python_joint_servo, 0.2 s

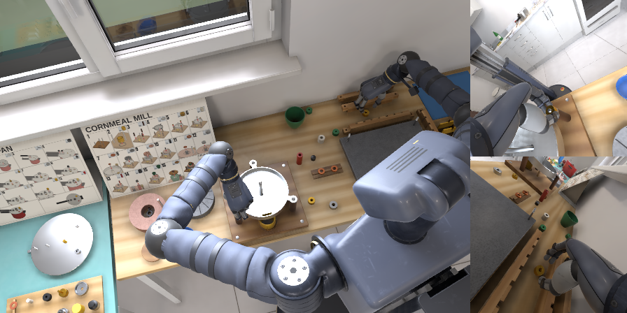R joints 43 50 -46 53 102 -75 -90, 544 -411 47, 0 0 -100, 26 97 0, 36, tips 15 22 124, 24 73 125, 7 72 125, -10 40 66, -22 39 59. L joints 74 43 -96 95 105 -99 -132, 399 223 119, -1 -1 -100, 100 -9 -1, 11, tips 24 -36 123, 18 -66 126, 2 -59 124, -10 -42 56, -22 -41 51. Torso joints 750. Base. Camera -47 341 1307, 46 -15 -88, -46 -88 -9
right.servo_j([0.759, 0.870, -0.794, 0.919, 1.788, -1.304, -1.578])
right.gripper.move(0.036)
right.move_thumb(0.015, 0.022, 0.124)
right.move_index(0.024, 0.073, 0.125)
right.move_middle(0.007, 0.072, 0.125)
right.move_ring(-0.010, 0.040, 0.066)
right.move_little(-0.022, 0.039, 0.059)
left.servo_j([1.296, 0.744, -1.672, 1.664, 1.831, -1.736, -2.298])
left.gripper.move(0.011)
left.move_thumb(0.024, -0.036, 0.123)
left.move_index(0.018, -0.066, 0.126)
left.move_middle(0.002, -0.059, 0.124)
left.move_ring(-0.010, -0.042, 0.056)
left.move_little(-0.022, -0.041, 0.051)
torso.move(0.750)
base.move(0.000, 0.000, 0.000)

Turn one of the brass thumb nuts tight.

right.servo_j([0.759, 0.872, -0.794, 0.925, 1.787, -1.304, -1.573])
right.move_thumb(0.015, 0.021, 0.124)
right.move_index(0.024, 0.073, 0.126)
right.move_middle(0.007, 0.072, 0.126)
left.servo_j([1.324, 0.712, -1.710, 1.688, 1.778, -1.777, -2.394])
left.gripper.move(0.000)
left.move_thumb(0.015, -0.069, 0.105)
left.move_index(0.020, -0.037, 0.113)
left.move_middle(0.005, -0.043, 0.115)
left.move_ring(-0.010, -0.043, 0.055)
left.move_little(-0.021, -0.042, 0.051)
